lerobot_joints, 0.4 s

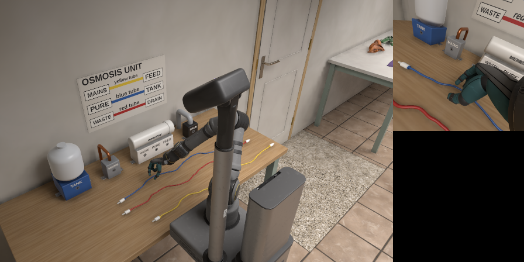R joints 66 38 63 130 43 1 -58, 462 64 60, -4 43 -90, 100 10 1, 14, tips 13 20 104, 13 59 105, 6 36 62. Torso joints 556. Base. Camera -489 652 1074, 61 -56 -56, -67 -74 2
{"j1.pos": 66.0, "j2.pos": 38.5, "j3.pos": 62.9, "j4.pos": 129.7, "j5.pos": 42.6, "j6.pos": 0.9, "j7.pos": -57.7, "grip.pos": 18, "thumb_x.pos": 12.9, "thumb_y.pos": 20.4, "thumb_z.pos": 104.1, "index_x.pos": 13.3, "index_y.pos": 58.6, "index_z.pos": 105.2, "middle_x.pos": 5.6, "middle_y.pos": 36.2, "middle_z.pos": 61.9, "t1.pos": 555.7, "forward.pos": 0.0, "left.pos": 0.0, "turn_left.pos": 0.0}

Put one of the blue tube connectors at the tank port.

{"j1.pos": 66.1, "j2.pos": 38.5, "j3.pos": 62.9, "j4.pos": 129.6, "j5.pos": 42.5, "j6.pos": 1.0, "j7.pos": -57.7, "grip.pos": 19, "thumb_x.pos": 13.0, "thumb_y.pos": 20.2, "thumb_z.pos": 104.1, "index_x.pos": 13.2, "index_y.pos": 58.6, "index_z.pos": 105.1, "middle_x.pos": 5.5, "middle_y.pos": 37.0, "middle_z.pos": 61.4, "t1.pos": 555.7, "forward.pos": -1.0, "left.pos": 97.8, "turn_left.pos": -0.2}
